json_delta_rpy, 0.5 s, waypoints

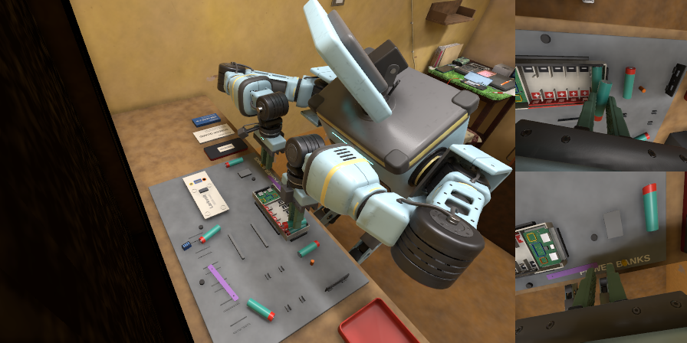R 362 -161 884, 0 0 -100, 1 -100 0, 18. L 419 78 889, 10 19 -98, 16 97 20, 17. Base. Camera 754 408 1483, -39 -62 -68, -87 49 5

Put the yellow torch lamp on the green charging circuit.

{"right": {"position": {"x": -10.0, "y": -44.3, "z": -4.6}, "rotation": {"roll": -0.3, "pitch": 0.2, "yaw": 0.0}}, "left": {"position": {"x": -8.4, "y": -23.7, "z": -7.8}, "rotation": {"roll": 0.1, "pitch": -3.1, "yaw": 10.5}, "grip": 0.00}, "base": {"forward": 0.0, "left": 0.1, "turn_left": 0.0}}
